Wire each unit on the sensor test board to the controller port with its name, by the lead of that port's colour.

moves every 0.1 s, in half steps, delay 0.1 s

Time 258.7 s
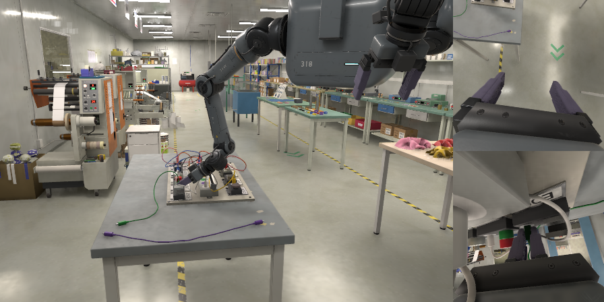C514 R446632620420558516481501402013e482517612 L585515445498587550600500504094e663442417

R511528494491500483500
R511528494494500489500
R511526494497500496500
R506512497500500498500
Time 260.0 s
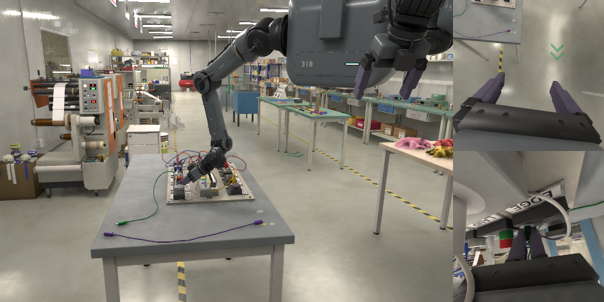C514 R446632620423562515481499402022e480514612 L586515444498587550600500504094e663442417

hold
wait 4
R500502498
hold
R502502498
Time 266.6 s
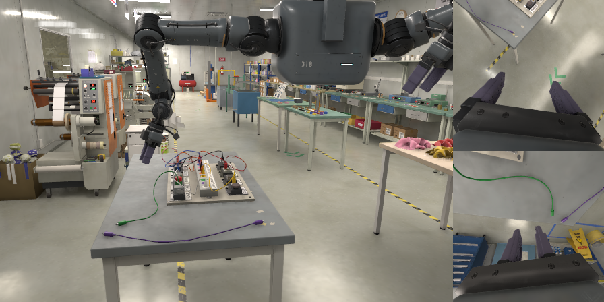C514 R416595584463592487552509415033e437472545 L632515494469587539579500562094e710442517

R494498490520472513500
R492498489521472511500
R493498487521472511500
R491500487523472512500
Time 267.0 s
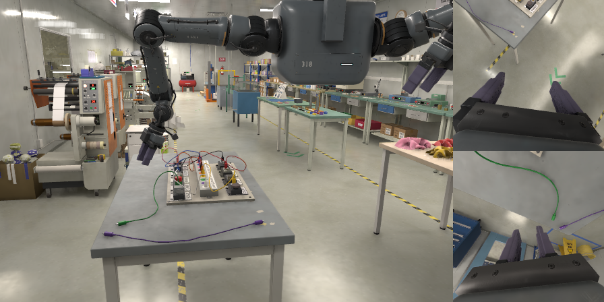C514 R415594582457590493568527431033e438470542 L632515494469587539579500562094e710442517

R493500487523472512500
R492498485520472513500
R492498485520472513500
R493498487521472511500
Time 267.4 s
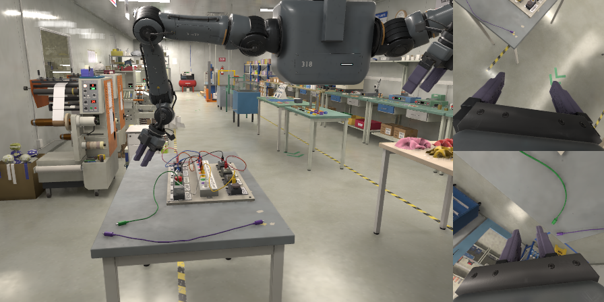C514 R413594578450586497577543453033e438468540 L632515494469587539579500562094e710442517

R492498485521472511500
R492498485521470511500
R492500485521470511500
R491498487520472513500
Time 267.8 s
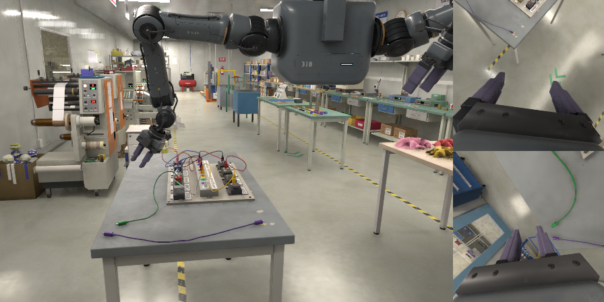C514 R411594575443582499580556480033e438468539 L632515494469587539579500562094e710442517

R492498485520472513500
R492498485521472511500
R492498485521472511500
R492500485520472513500
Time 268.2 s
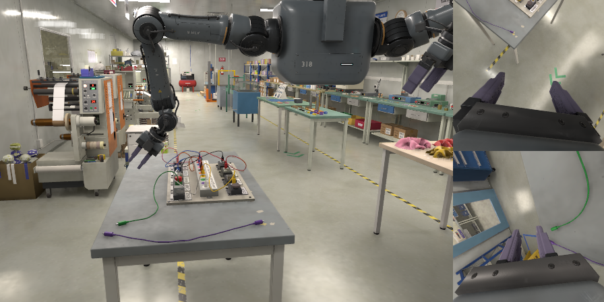C514 R409593572436577499576564507033e438469539 L632515494469587539579500562094e710442517

R495502484520472513500
R493506483521472511500
R491508482521472511500
R492514485520472513500
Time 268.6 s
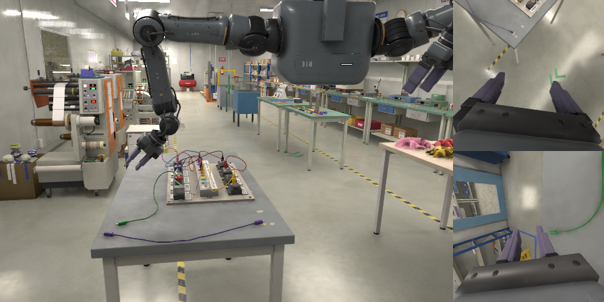C514 R407594568430571496566567534033e438472541 L632515494469587539579500562094e710442517

R492518485520470513500
R493522483521470511500
R494526481521472511500
R494532481520472513500
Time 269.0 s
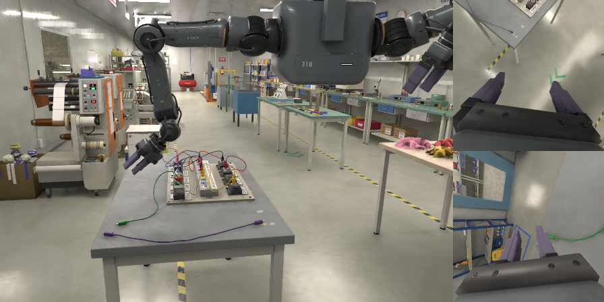C514 R406598564425565491550565558033e437479547 L632515494469587539579500562094e710442517

R495536484520472513500
R494538486521472511500
R494540481521472511500
R494546481520472510500
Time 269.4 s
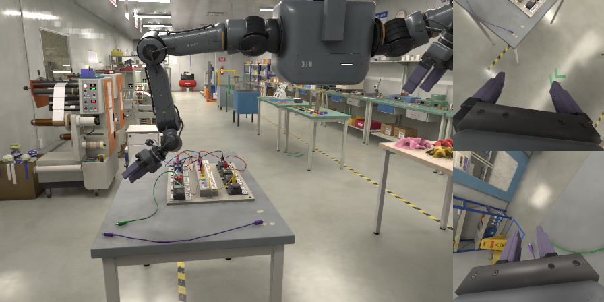C514 R404606561422560485530558576033e438489557 L632515494469587539579500562094e710442517

R496550482520470510500
R496550482520470513500
R496550482522470514500
R496550482523470512500
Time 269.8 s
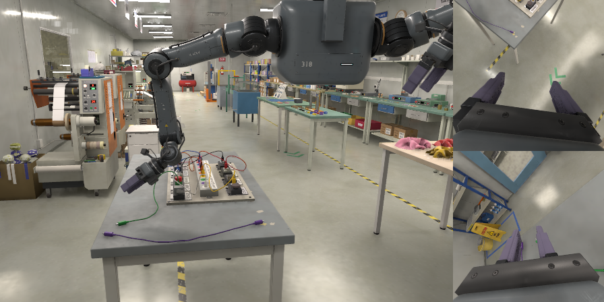C514 R403618556421556476507546588033e442503565 L632515494469587539579500562094e710442517

R496546482521472511500
R496542482521472511500
R496540482521472511500
R496536482520472513500
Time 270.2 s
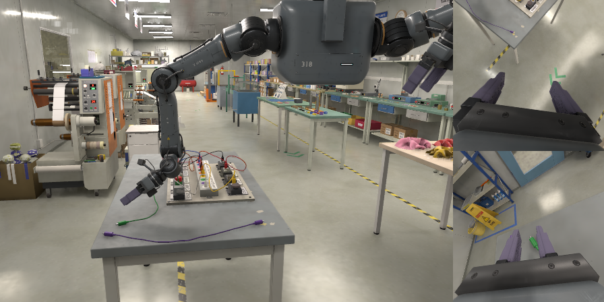C514 R402628552422554468483530594033e448514568 L632515494469587539579500562094e710442517

R497532483520470513500
R498528486521470511500
R497522489521472511500
R497516492520474510500
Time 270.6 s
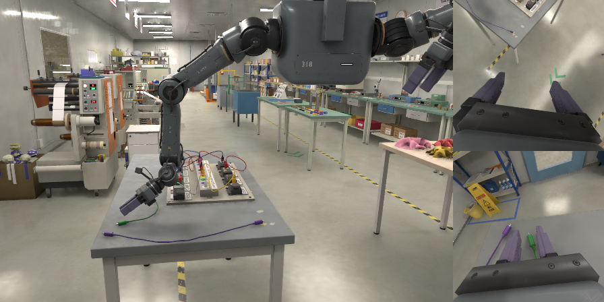C514 R401635549425553460460512591033e452522568 L632515494469587539579500562094e710442517

R501514494516478508500
R499510497511486505500
R501506498505494503500
R500502500
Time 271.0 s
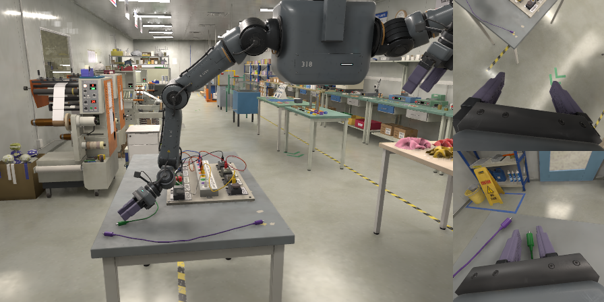C514 R401637548428553455447500585033e454525568 L632515494469587539579500562094e710442517

hold
hold
R500514500
R501528498500502500500
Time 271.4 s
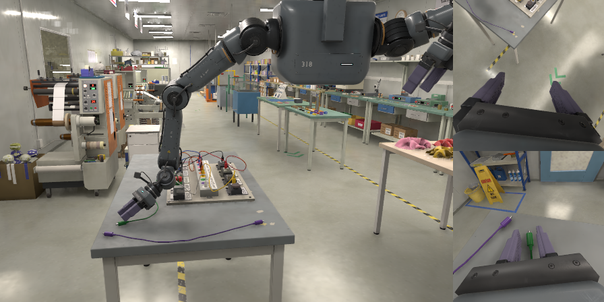C514 R401639548428553455447500585033e455526568 L631515494469587539579500562094e710442517

R505528498
R503518499
hold
hold
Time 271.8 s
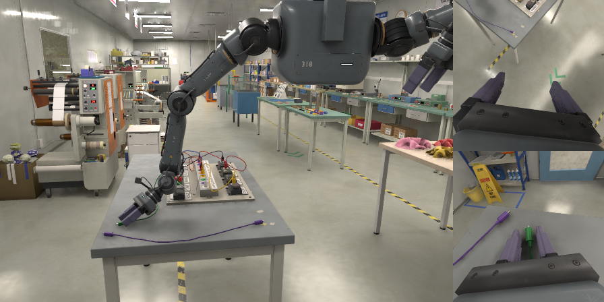C514 R402643548428553455447500585033e459531568 L632515494469587539579500562094e710442517

R500502500500500500467
hold
hold
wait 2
R498502499
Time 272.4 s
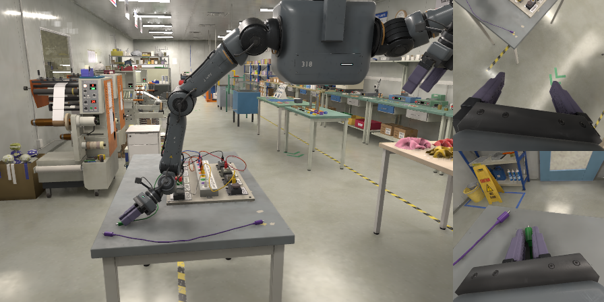C514 R402643548428553455447500585014e459531569 L632515494469587539579500562094e710442517

hold
hold
R500496500
R501488503503500499500
R505476512508496493500
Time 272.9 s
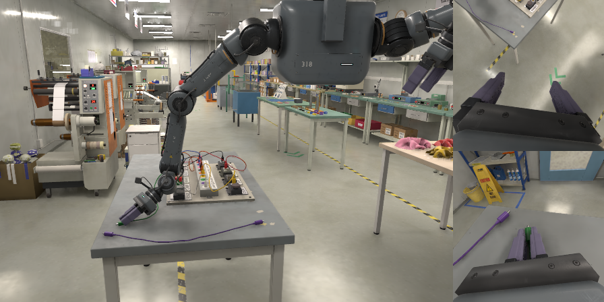C514 R402642548428553456447500585013e457529568 L632515494469587539579500562094e710442517

R514464521514492489500
R525452535521488486500
R537442546525486481500
R542436558525488481500
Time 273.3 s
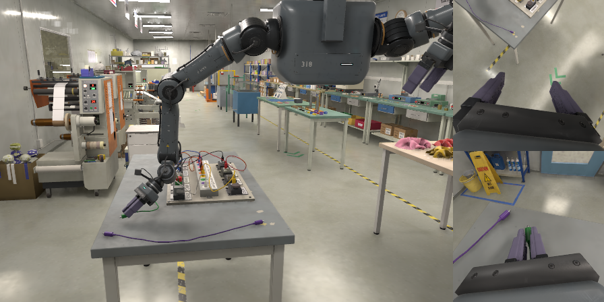C514 R406633554436565459442494581013e445511565 L632515494469587539579500562094e710442517

R546434564525488481500
R549434568524488483500
R550434568523488485500
R551438571523488482500
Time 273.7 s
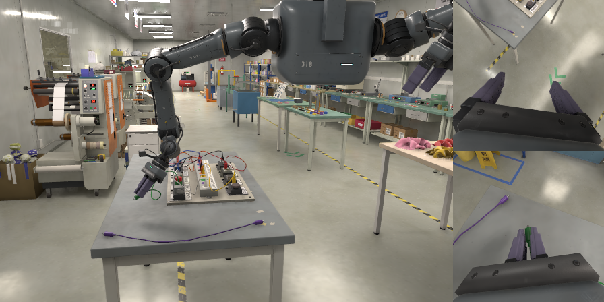C514 R417618568449579467434487574013e439493559 L632515494469587539579500562094e710442517

R553442572523488482500
R555448577525488481500
R559456582525486481500
R562466586526486480500
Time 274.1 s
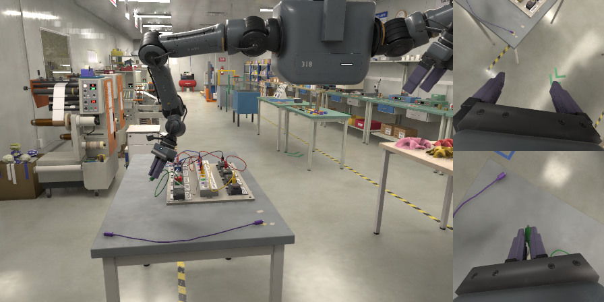C514 R429606584463590479425484564013e437484556 L632515494469587539579500562094e710442517

R563478588528486481500
R562490586528486481500
R564496586529486479500
R561500587529488479500
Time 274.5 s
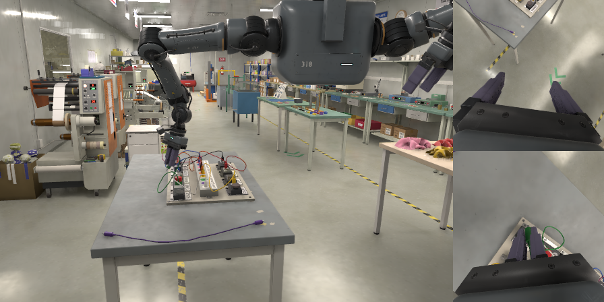C514 R443602603478597496416484552013e437483556 L632515494469587539579500562094e710442517

R562500590528488481500
R563500588528486481500
R562500586530486481500
R558500584530486481500
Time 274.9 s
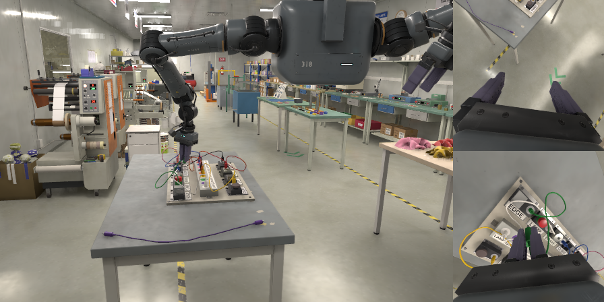C514 R457602623493599515409487540013e438486560 L632515494469587539579500562094e710442517

R556500580529486479500
R548504569529486479500
R539510556528486481500
R530528542527488482500
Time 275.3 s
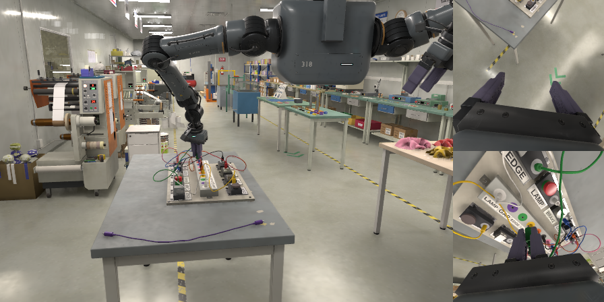C514 R468602640504593536404494527013e439490562 L632515494469587539579500562094e710442517

R520544531524490483500
R511560517517492489500
R502572505510496494500
R500570500505498498500
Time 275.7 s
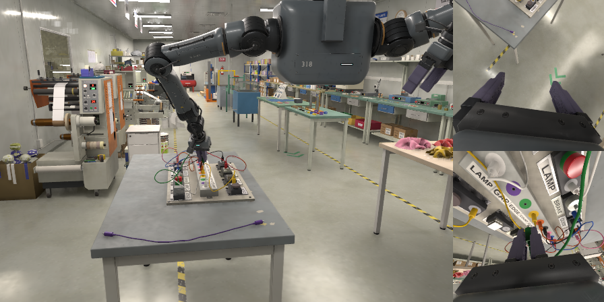C514 R472613646511586550402501520013e441499565 L632515494469587539579500562094e710442517

R499558497
R498540499
R498524499
R499512497
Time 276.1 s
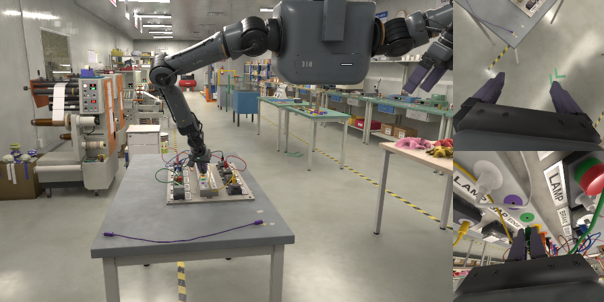C514 R472624646511585552402501519013e444506568 L632515494469587539579500562094e710442517

hold
hold
R499508497
R499516497503500499500
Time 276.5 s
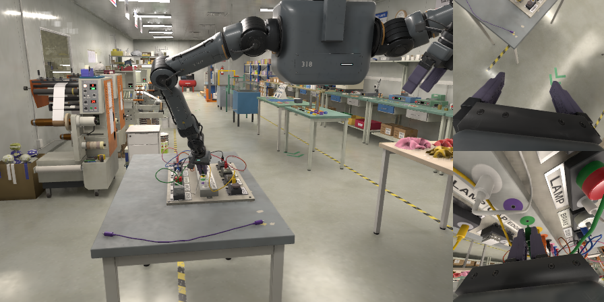C514 R472626646511585552402501519013e444506568 L632515494469587539579500562094e710442517

R501518498
R501514498
R498510499
R498510495
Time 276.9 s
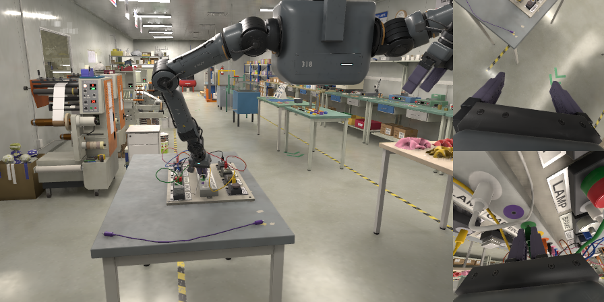C514 R472629645512584553402501520013e445508568 L632515494469587539579500562094e710442517

R499514493497500501500
R500516491
R501516489495500502500
R499520488
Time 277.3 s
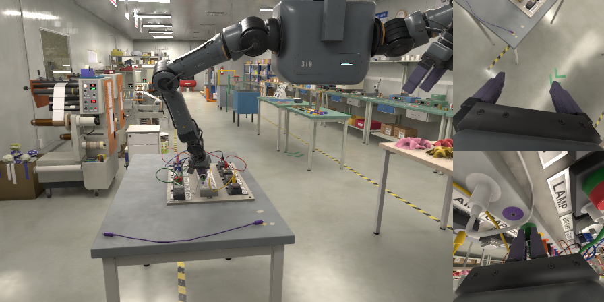C514 R472630645511584554402501520013e445509569 L631515494469587539579500562094e710442517

R497522487498500499500
R497522485501500498500
R497524483494500499500
R497528483485500499500
